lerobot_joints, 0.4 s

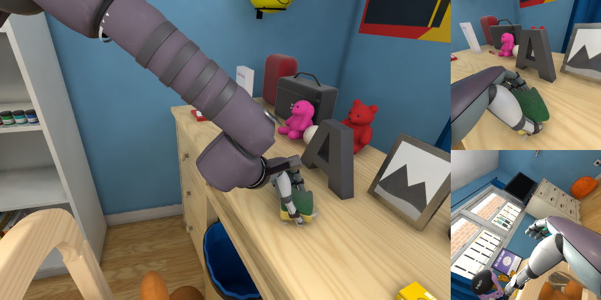R joints -82 83 -54 139 29 -82 137, 541 27 995, 55 82 15, 83 -56 1, 114, tips 15 -24 137, 21 109 141, 4 109 141, -13 110 136, -28 111 118. L joints 23 45 -14 75 88 -36 -25, 635 661 781, 51 26 -82, 27 -95 -13, 71, tips 16 4 140, 21 -82 141, 4 -82 141, -12 -87 136, -28 -77 121. Torso joints 449. Camera 702 208 1146, -43 76 -49, 86 50 2
{"right_j1.pos": -82.2, "right_j2.pos": 83.1, "right_j3.pos": -53.8, "right_j4.pos": 138.6, "right_j5.pos": 29.4, "right_j6.pos": -81.9, "right_j7.pos": 137.1, "right_grip.pos": 100, "right_thumb_x.pos": 15.1, "right_thumb_y.pos": -24.4, "right_thumb_z.pos": 137.4, "right_index_x.pos": 21.1, "right_index_y.pos": 109.2, "right_index_z.pos": 140.6, "right_middle_x.pos": 3.9, "right_middle_y.pos": 109.5, "right_middle_z.pos": 140.5, "right_ring_x.pos": -12.6, "right_ring_y.pos": 110.0, "right_ring_z.pos": 135.9, "right_little_x.pos": -28.1, "right_little_y.pos": 111.1, "right_little_z.pos": 118.1, "left_j1.pos": 23.5, "left_j2.pos": 45.4, "left_j3.pos": -13.9, "left_j4.pos": 74.7, "left_j5.pos": 87.6, "left_j6.pos": -36.1, "left_j7.pos": -25.2, "left_grip.pos": 62, "left_thumb_x.pos": 16.1, "left_thumb_y.pos": 4.1, "left_thumb_z.pos": 140.0, "left_index_x.pos": 21.4, "left_index_y.pos": -81.6, "left_index_z.pos": 140.6, "left_middle_x.pos": 4.0, "left_middle_y.pos": -82.0, "left_middle_z.pos": 140.8, "left_ring_x.pos": -12.3, "left_ring_y.pos": -87.4, "left_ring_z.pos": 136.3, "left_little_x.pos": -27.6, "left_little_y.pos": -77.2, "left_little_z.pos": 120.9, "t1.pos": 448.6}

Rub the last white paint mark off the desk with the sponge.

{"right_j1.pos": -82.2, "right_j2.pos": 83.0, "right_j3.pos": -53.8, "right_j4.pos": 138.5, "right_j5.pos": 29.3, "right_j6.pos": -81.9, "right_j7.pos": 137.1, "right_grip.pos": 100, "right_thumb_x.pos": 15.1, "right_thumb_y.pos": -24.4, "right_thumb_z.pos": 137.4, "right_index_x.pos": 21.1, "right_index_y.pos": 109.2, "right_index_z.pos": 140.6, "right_middle_x.pos": 3.9, "right_middle_y.pos": 109.5, "right_middle_z.pos": 140.5, "right_ring_x.pos": -12.6, "right_ring_y.pos": 110.0, "right_ring_z.pos": 135.9, "right_little_x.pos": -28.1, "right_little_y.pos": 111.1, "right_little_z.pos": 118.2, "left_j1.pos": 23.5, "left_j2.pos": 45.5, "left_j3.pos": -13.9, "left_j4.pos": 74.6, "left_j5.pos": 87.5, "left_j6.pos": -36.1, "left_j7.pos": -25.1, "left_grip.pos": 49, "left_thumb_x.pos": 14.9, "left_thumb_y.pos": 1.3, "left_thumb_z.pos": 140.0, "left_index_x.pos": 21.2, "left_index_y.pos": -78.7, "left_index_z.pos": 139.6, "left_middle_x.pos": 4.0, "left_middle_y.pos": -80.4, "left_middle_z.pos": 140.2, "left_ring_x.pos": -12.3, "left_ring_y.pos": -87.2, "left_ring_z.pos": 136.3, "left_little_x.pos": -27.7, "left_little_y.pos": -77.9, "left_little_z.pos": 120.9, "t1.pos": 448.5}
